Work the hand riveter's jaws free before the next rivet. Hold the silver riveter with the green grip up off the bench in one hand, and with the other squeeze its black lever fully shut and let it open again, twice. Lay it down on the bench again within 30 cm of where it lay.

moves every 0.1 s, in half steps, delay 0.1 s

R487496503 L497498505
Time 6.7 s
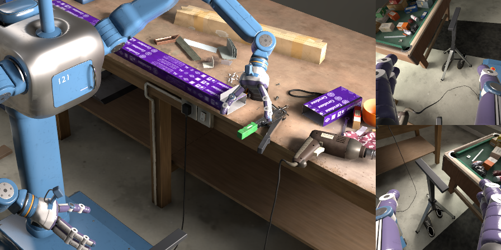C535 R442789542584554511519491402126t500425646i512574647m488574647e338707578 L550771649474561425413518546126t500575645i512426647m488426647e502698737

R484496500 L502494511
R485484501e555478492 L498484508e514502454
R487470501e555464492 L496472507e514488454
R487460503e553454491 L496462507e514478454
R487450505502502502500e551448493 L498450508e512472454
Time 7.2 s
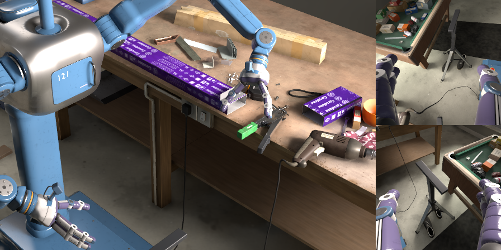C535 R441784542583554511519491402126t500425646i512574647m488574647e338703578 L550766650474561425413518545126t500575645i512426647m488426647e502693738

R487440505e548442496 L498440508e510466453
R485446503e551446493 L496448507e512470454
R485452503e553448491 L496454507e515472452
R487452503e553448491 L496456507e515472452
R487454503e555448492 L498456508e515474450
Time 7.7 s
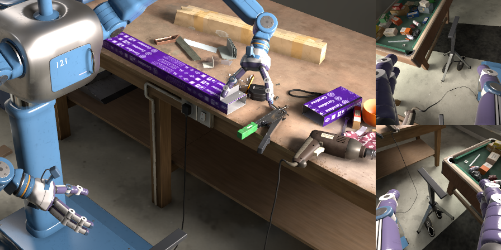C535 R441771542583555511518492402126t500425646i512574647m488574647e337691579 L550753650474561426413518545126t500575645i512426647m488426647e501681738

R487456503e557448490 L498456508e515474450
R485456505e556448490 L496458507e515474450
R485452505e555446492 L496454507e515472450
R485450503e555446492 L498452508e515472450
R485454503e557446490 L498456508e515474450
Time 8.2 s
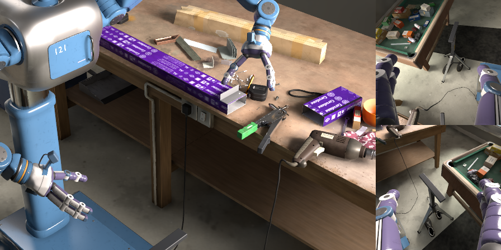C535 R441759542583555511518492402126t500425646i512574647m488574647e336679579 L551741650474561425413518545126t500575645i512426647m488426647e501670738

R485454505e557446490 L496456509e516474448
R485454505e557446490 L496456509e515472450
R485456503e560446489 L498458508e516474448
R485464503e564450488 L498466508e518476445
R485480505e564464488 L496480507e518492445
